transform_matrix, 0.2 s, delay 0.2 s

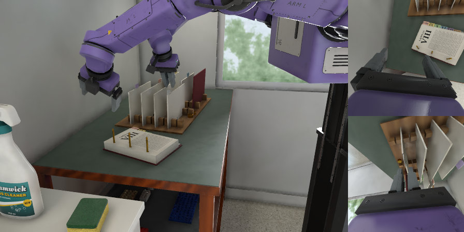R 485 -212 191, -16 -44 -88, 94 -34 0, 15. L 688 52 208, 21 -62 -76, -87 24 -44, 94. Base. Camera 464 862 436, 1 -94 -34, -100 0 -1
right matrix: 0.295 0.942 -0.159 0.485 0.833 -0.335 -0.441 -0.212 -0.469 -0.002 -0.883 0.191; gripper: 0.015
left matrix: -0.453 -0.865 0.214 0.688 -0.750 0.240 -0.617 0.052 0.482 -0.440 -0.758 0.208; gripper: 0.094
base: 0.000 0.000 0.000

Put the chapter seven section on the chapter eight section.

right matrix: 0.295 0.943 -0.157 0.484 0.833 -0.334 -0.441 -0.219 -0.468 -0.001 -0.884 0.130
